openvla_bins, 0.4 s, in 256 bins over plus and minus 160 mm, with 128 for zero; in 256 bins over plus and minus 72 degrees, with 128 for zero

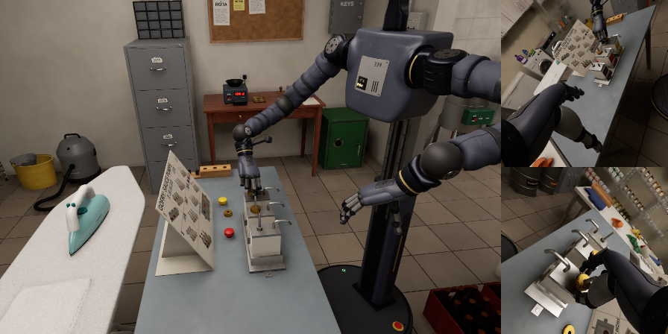R 9 91 1248, 0 90 44, 27 42 -86, 39, tips 15 19 124, 24 74 126, 7 74 125, -10 40 66, -21 39 59. L 288 132 777, 2 89 46, 86 22 -46, 96, tips 15 12 123, 21 -106 124, 4 -106 125, -13 -107 122, -28 -104 102. Base. Camera 807, -2 -89 -46

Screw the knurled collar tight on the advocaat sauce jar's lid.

128 127 128 129 122 124 105 128 128 128 128 128 128 128 128 128 128 128 128 128 128 128 128 128 128 128 128 128 255 128 128 128 128 128 128 128 128 128 128 128 128 128 128 128 128 128 128
